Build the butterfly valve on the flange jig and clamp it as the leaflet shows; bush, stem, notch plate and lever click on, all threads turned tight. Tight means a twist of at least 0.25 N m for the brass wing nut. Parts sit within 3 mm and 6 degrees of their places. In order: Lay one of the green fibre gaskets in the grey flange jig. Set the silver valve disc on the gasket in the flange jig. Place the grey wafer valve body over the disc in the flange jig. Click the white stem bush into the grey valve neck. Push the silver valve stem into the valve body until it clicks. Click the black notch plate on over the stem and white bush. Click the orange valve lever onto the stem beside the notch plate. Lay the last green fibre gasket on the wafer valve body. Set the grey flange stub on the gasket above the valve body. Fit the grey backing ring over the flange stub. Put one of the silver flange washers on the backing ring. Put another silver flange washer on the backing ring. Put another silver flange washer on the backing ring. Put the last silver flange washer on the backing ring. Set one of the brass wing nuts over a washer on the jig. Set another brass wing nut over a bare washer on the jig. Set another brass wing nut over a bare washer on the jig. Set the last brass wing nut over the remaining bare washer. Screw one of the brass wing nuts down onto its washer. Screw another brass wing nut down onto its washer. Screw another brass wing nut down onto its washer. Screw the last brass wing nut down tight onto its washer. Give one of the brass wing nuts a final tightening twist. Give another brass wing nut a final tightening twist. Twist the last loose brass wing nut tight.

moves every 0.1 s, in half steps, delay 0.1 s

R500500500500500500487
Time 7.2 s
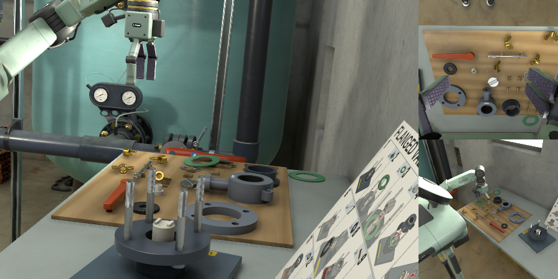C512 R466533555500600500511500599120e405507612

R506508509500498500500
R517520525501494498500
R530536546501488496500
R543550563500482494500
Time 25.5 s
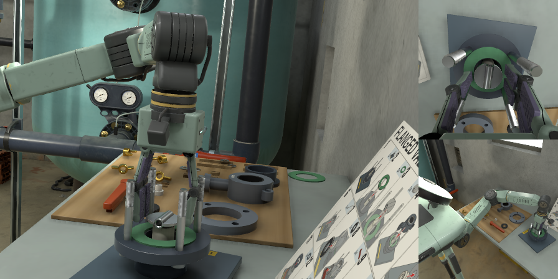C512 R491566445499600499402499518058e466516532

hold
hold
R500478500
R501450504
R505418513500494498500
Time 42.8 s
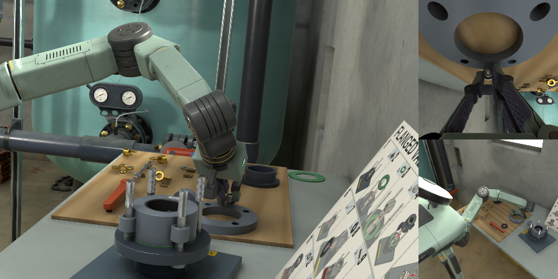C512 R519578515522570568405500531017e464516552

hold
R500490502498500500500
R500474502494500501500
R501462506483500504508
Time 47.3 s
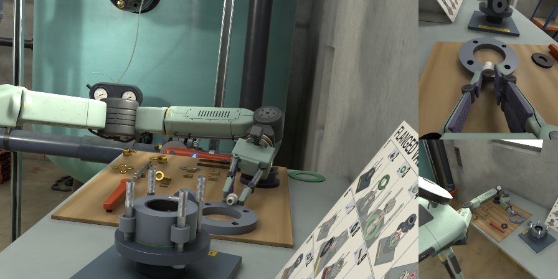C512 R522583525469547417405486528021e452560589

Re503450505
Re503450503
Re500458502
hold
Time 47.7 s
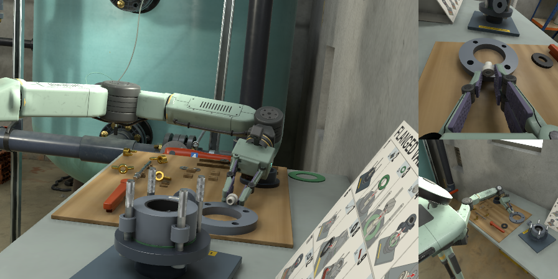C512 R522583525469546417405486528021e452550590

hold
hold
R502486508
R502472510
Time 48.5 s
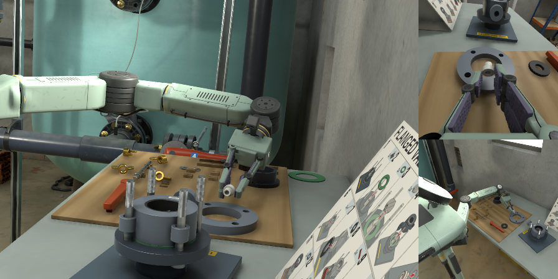C512 R519577519470547417405489528021e450544592

R444470386493500489500
R443470380493500489500
R451480389496500491500
R461486401497500495500e509486487
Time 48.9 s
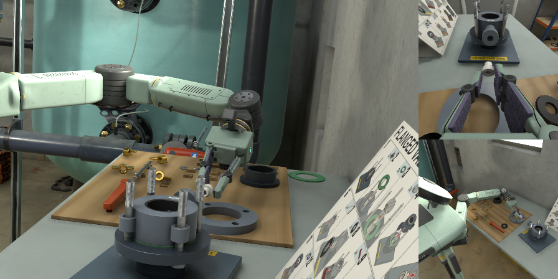C512 R506571492474546415404499529021e448540595

R470490423e513490484
R484496454e508494490
R494500477e506500492
hold
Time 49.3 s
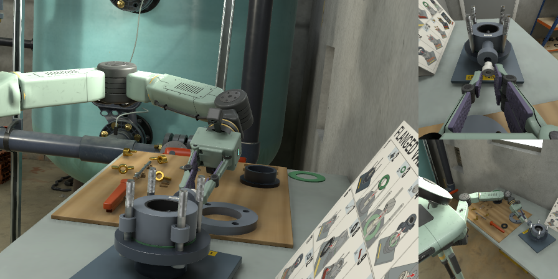C512 R502569481474545415404500529021e450539592

hold
hold
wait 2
R499500496
R498500490
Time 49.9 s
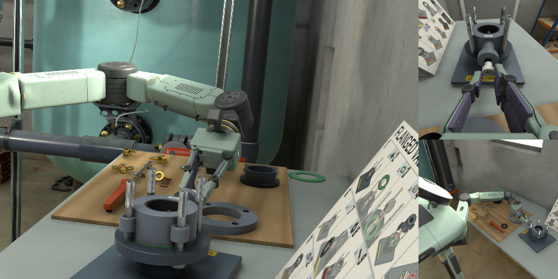C512 R502569480474545415404500529021e450539592

R495500489
R497500488
R497500488
R497500488
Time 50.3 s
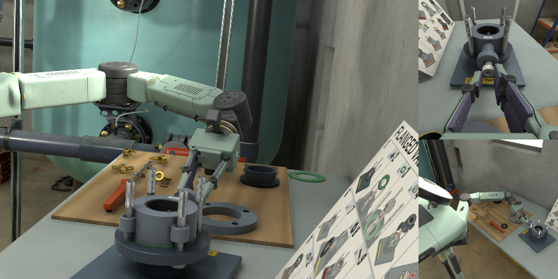C512 R501569478474545415404500529021e450539591

R497500488
R497500488
R497500488
R496500493
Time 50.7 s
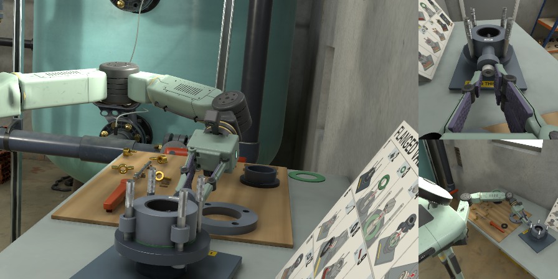C512 R501569475474545415404500529021e451538590

R497502495
R497502497
R500502500
R500502502
R501502504
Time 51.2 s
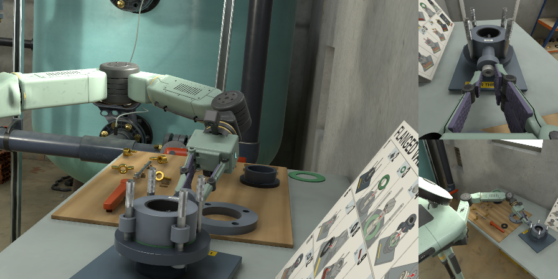C512 R501569475474545415404500529021e451539590

R501502506
hold
hold
R500500502
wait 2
R500500502500500498510
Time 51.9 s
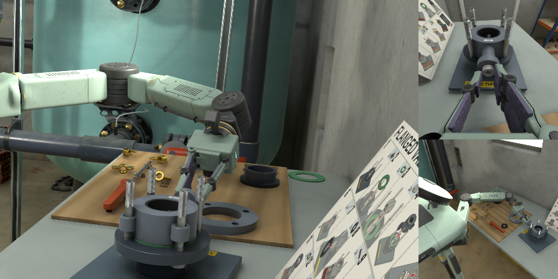C512 R501569476474545415404500529021e451539590

hold
hold
R500500500
R503500512502500500500
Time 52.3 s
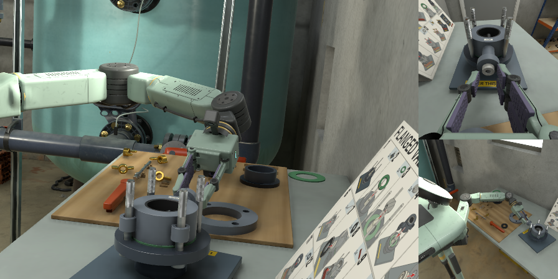C512 R501569476474545414404500529031e451539591

R506500533
R500502564512500499493
R482506593526498498500e453440541
R462508611540496494500e435408545
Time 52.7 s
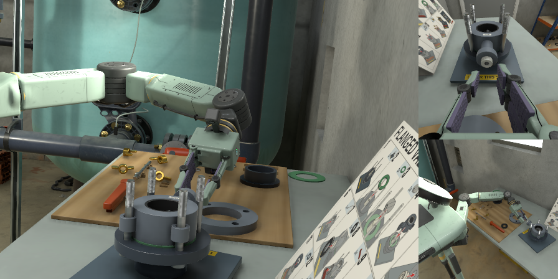C512 R501570483475548416404500529030e448538594

R448510614548494494500e423394538
R441512616554494493500e418410535
R437512619556492492500e419446539
R439512617553492491500e426482541
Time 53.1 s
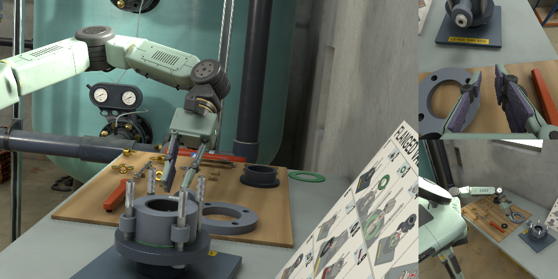C512 R491572508481574436403496524024e432518603

R440512620555492490500e428502543
R442510620555492490500e431502536
R442510620555490488500e430502532
R446508606549492490500e437506528
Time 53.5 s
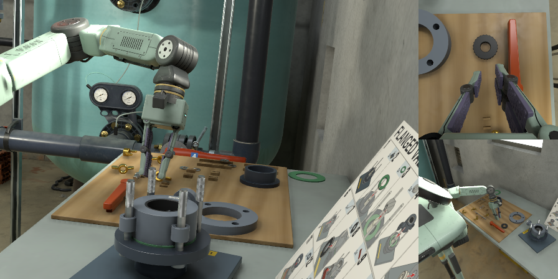C512 R479574533491594468401496515024e416516612

R455506590541492490500e445496518
R469510564529494493500e457488509
R482518535518498498500e480488501
R492518517508500500500e494496500
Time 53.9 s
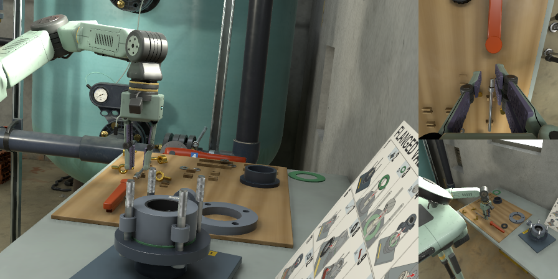C512 R469576552500600496400500508024e403516616

hold
hold
hold
R500514500
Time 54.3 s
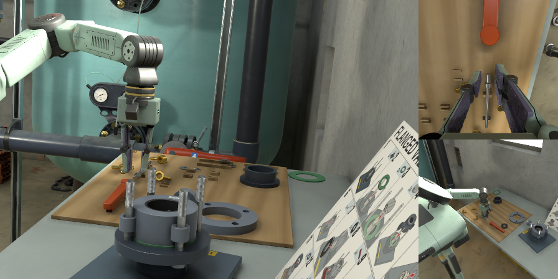C512 R468578554500600500400500508024e402515616

R498528500
R498528500502502500500
R500520500
R500510498
